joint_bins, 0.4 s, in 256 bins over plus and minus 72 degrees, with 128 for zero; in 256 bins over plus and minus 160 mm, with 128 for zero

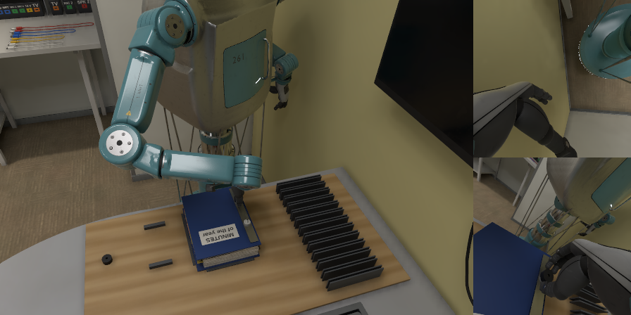R joints 27 52 -42 104 90 -89 -95, 308 -249 844, 0 1 -100, -64 77 0, 26, tips 14 26 124, 24 67 125, 6 67 125. L joints -47 16 0 135 -4 -100 17, 15 318 786, -80 14 -59, -60 -29 75, 96, tips 15 12 123, 21 -106 124, 4 -106 125. Torso joints 353. Base. Camera 729 -795 1592, -47 59 -66, 77 63 2

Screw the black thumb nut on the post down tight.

137 126 118 125 128 121 116 15 128 133 127 128 124 127 128 126 127 128 128 128 128 128 128 128 255 128 128 128 128 128 128 128 128 128 129 128 128 128
